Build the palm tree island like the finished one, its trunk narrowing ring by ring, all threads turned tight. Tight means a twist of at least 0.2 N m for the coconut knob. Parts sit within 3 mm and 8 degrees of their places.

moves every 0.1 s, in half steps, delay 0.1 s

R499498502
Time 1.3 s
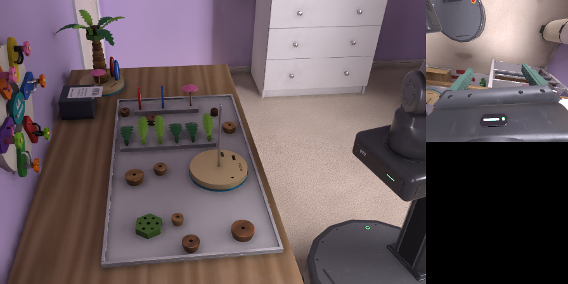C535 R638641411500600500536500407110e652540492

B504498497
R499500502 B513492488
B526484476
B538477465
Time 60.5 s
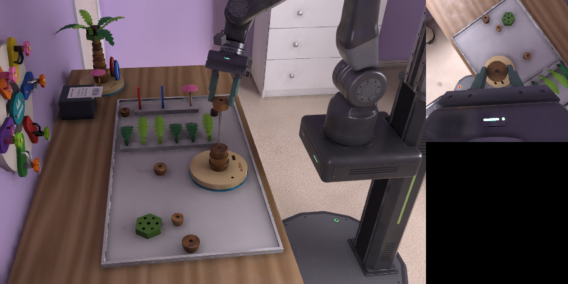C535 R508648509480587454408500540046e592537535

R502510501
R500506500
hold
hold
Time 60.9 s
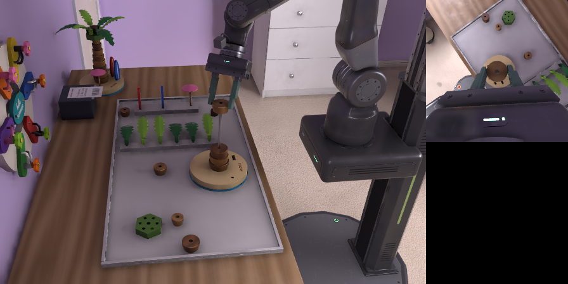C535 R508650509480587454408500540046e590537535

hold
R502526501
R502554501
R500578500
R500588500
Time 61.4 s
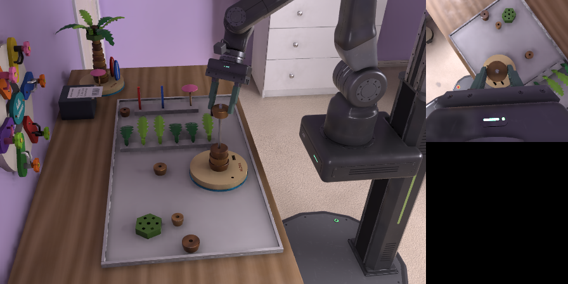C535 R508655509480587454408500540046e585538534

R502594501
R502590501
R502568501
R502542501500500500511
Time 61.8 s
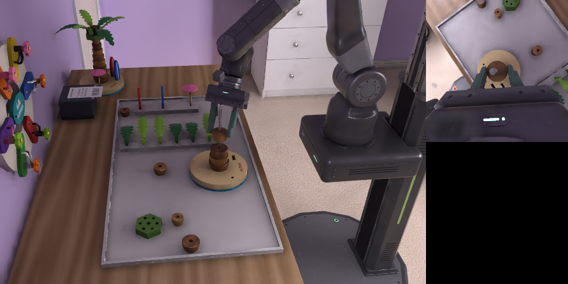C535 R508675509480587454408500540046e568543532

R502518501
R502506501
hold
hold
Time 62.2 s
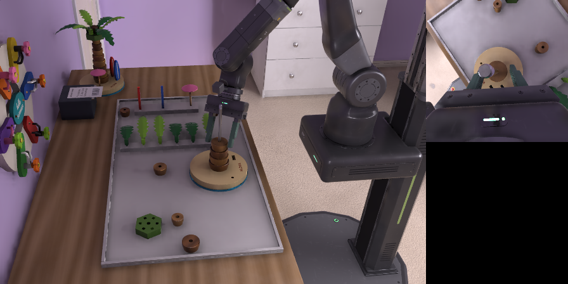C535 R508681509480587454408500540057e562546531

hold
hold
hold
R503498499
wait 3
R505476512
R509454521
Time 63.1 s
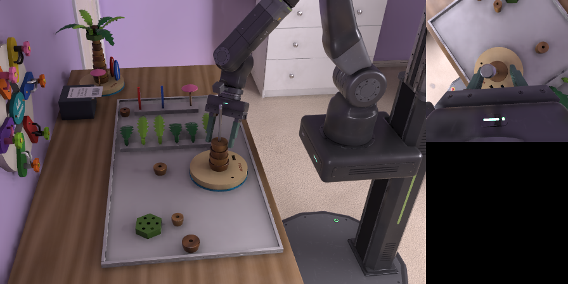C535 R508681509480587454408500540057e562546531

R509444514499498502500
R499442493500496500500
R486430461500494500500
R478420434500494500500
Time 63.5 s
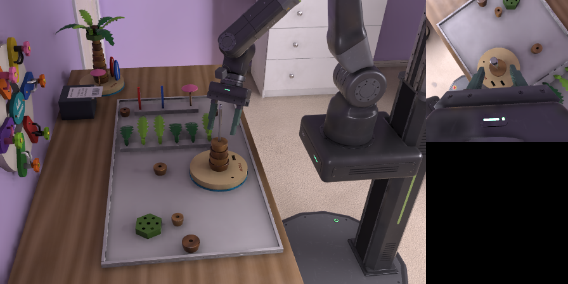C535 R509670511481586454408500539057e573541533

R473426409500492500500
R470442394500490500500
R466474383500490500500
R467504381500490500500
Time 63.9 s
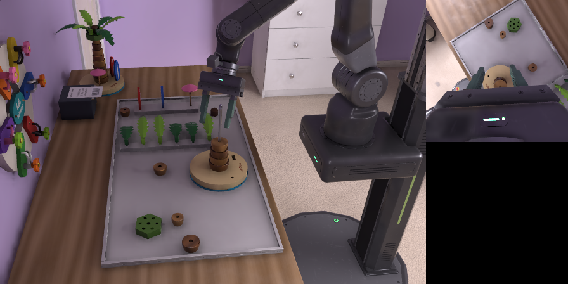C535 R503655493483587453406500533057e580540529

R471534383499490502500
R474556390497490501500
R479576399497490501500
R482588409499490502500
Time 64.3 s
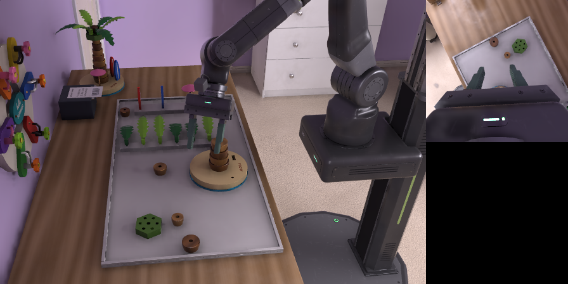C535 R497661468487587452403500526057e569545517

R486596418499490502500
R488600424498490499500
R490598434498492499500
R490590445499494502500
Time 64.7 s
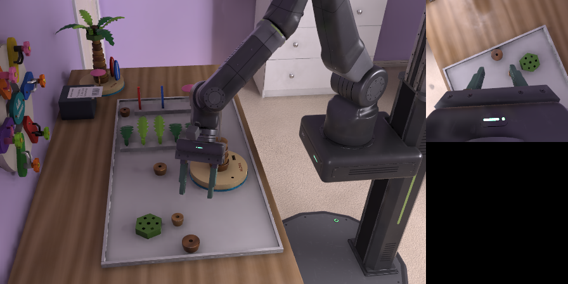C535 R493680450491587451402500519057e554557501

R494566463499496502500
R499540479
R501516494
hold
